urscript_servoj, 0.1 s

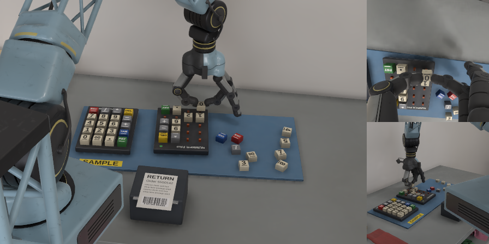R joints -11 55 -18 92 24 37 46, 786 -21 59, 0 -1 -100, 43 -90 1, 15, tips 0 -22 158, 30 95 176, 0 16 160, -30 95 176. Torso joints 581. Camera -520 -524 998, 75 32 -58, 41 -91 3
servoj([-0.1964, 0.9514, -0.3200, 1.6058, 0.4165, 0.6476, 0.7952])
rq_move(230)
set_thumb([0.000, -0.022, 0.158])
set_index([0.030, 0.095, 0.176])
set_middle([0.000, 0.016, 0.160])
set_ring([-0.030, 0.095, 0.176])
set_torso([0.581])

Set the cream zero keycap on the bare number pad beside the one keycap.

servoj([-0.1993, 0.9600, -0.3226, 1.6011, 0.4236, 0.6461, 0.8097])
rq_move(255)
set_thumb([0.000, -0.013, 0.153])
set_middle([0.000, 0.002, 0.153])
